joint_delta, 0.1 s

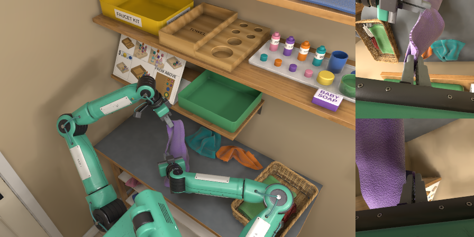R joints 114 6 -86 121 -134 59 84, 415 230 279, 53 76 -38, -82 58 0, 3. L joints 154 50 -110 97 -42 93 26, 460 235 450, 20 -33 -92, 44 87 -22, 5. Torso joints 491. Base. Camera -182 -349 1362, 54 45 -71, 62 -79 -4

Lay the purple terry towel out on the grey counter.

R503506502505508498494497 L500501500499500501501495 B500500500
